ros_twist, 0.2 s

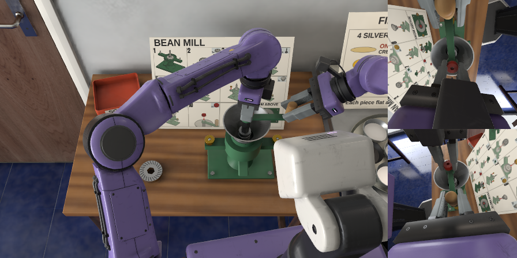R 431 -132 265, 13 75 -64, 98 -18 0, 27. L 448 -34 264, 0 0 -100, -91 42 0, 27. Base. Camera -34 160 979, 54 -6 -84, -16 -99 -3

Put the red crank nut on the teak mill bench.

right_twist: {linear: {x: 0.000, y: 0.000, z: 0.000}, angular: {x: 0.00, y: 0.00, z: 0.00}}
right_gripper: {position: 0.000}
left_twist: {linear: {x: 0.000, y: -0.004, z: 0.000}, angular: {x: -0.02, y: -0.01, z: 2.25}}
left_gripper: {position: 0.000}
cmd_vel: {linear: {x: 0.000, y: 0.000}, angular: {z: 0.00}}
